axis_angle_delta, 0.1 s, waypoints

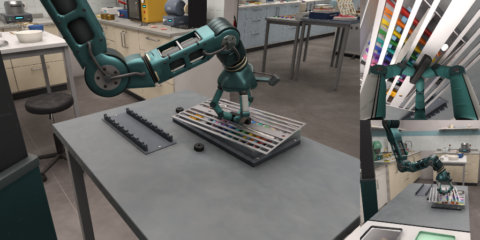R 380 -324 62, -1 0 -100, -93 37 1, 15, tips 0 -20 136, 12 7 135, -12 7 135. Base. Camera -346 -496 402, 83 38 -42, 41 -91 -2

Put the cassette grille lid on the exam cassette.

position: 6.1 1.1 0.0; rotation: -0.01 -0.01 -1.00 7.7; gripper: 0.1; thumb: 0.0 0.8 -0.4; index: -0.4 -0.5 -0.4; middle: 0.2 -0.4 -0.2
base: 0.0 0.0 0.0
